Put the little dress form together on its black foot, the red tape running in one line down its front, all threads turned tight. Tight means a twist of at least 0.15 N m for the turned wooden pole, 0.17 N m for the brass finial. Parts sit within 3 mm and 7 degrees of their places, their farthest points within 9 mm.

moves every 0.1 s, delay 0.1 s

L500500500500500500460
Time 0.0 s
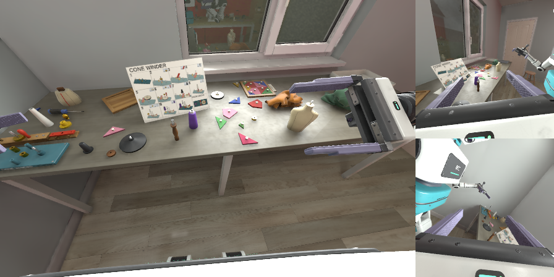C548 R547545306400507497494457590128e616584247 L395551305583507556556482419128e376577209

L504502501500500500460
L509506502500501501460
L519513503499503504460
L531521505499504506475
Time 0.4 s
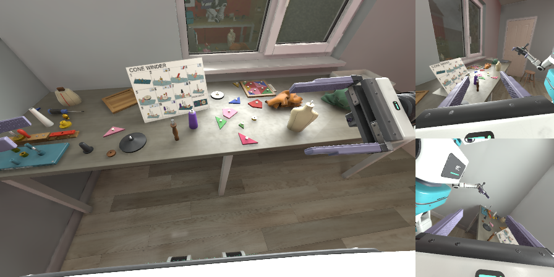C548 R547545306400507497494457590128e616584247 L398553305583508555556482419088e376578209

L539526507499505508500
L542529507499506509500
L543530507499507509500
L544530507499507509500
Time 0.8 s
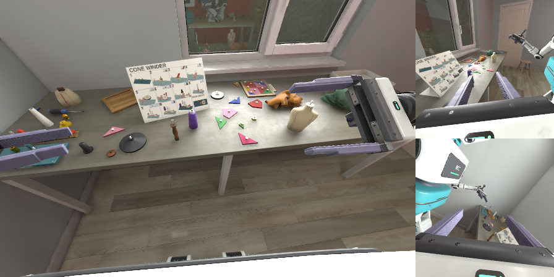C548 R546545306400507497494457590128e616584247 L416565308586520548550488414067e378579209

L544530508499507510500
L543530508499506510500
L543530507499506510500
L543530507499507509500
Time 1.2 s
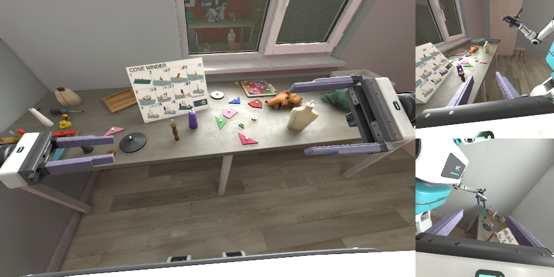C548 R546545306400507497494457590128e616584247 L438580311586534537541494409067e376578215

L543530508499507509500
L542530508499506510500
L542530508499506510500
L542530508499506509500
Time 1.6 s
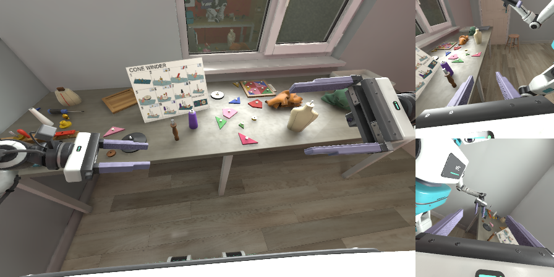C548 R546545306400507497494457590128e616584247 L455591314584546528533497406067e375578224

L541529508499506509500
L538527507499505509500
L529521506499504507500
L519514504499502504500
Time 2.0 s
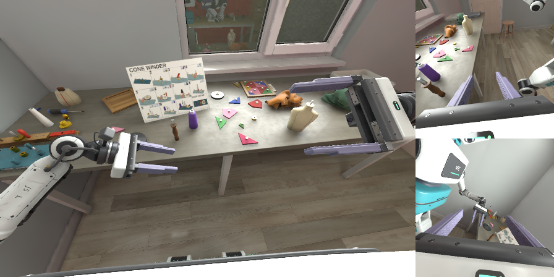C548 R546545306400507497494457590128e616584247 L472604317580557520524500403067e381583239

L510507502
hold
L500500501
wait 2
R500497500 L500497500
